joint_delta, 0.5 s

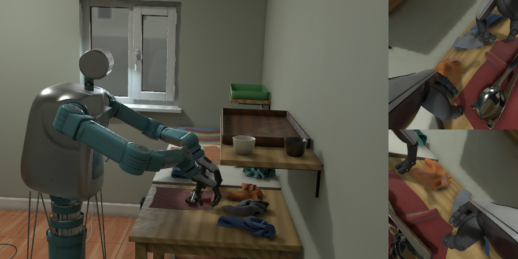R joints 80 26 -88 89 34 -66 72, 609 -96 24, 3 0 -100, 100 4 3, 31, tips 15 24 124, 21 70 125, 4 70 125. L joints 66 29 -67 88 35 -62 42, 615 112 23, 2 -1 -100, -96 27 -2, 30, tips 15 -24 124, 21 -69 126, 4 -69 126. Torso joints 223. Base. Camera 613 -1930 710, -4 98 -21, 100 4 4

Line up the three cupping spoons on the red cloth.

R492495499490498506500501t500500500i500500500m500500500 L492497498493488512503500t500500500i500500500m500500500 B500500500
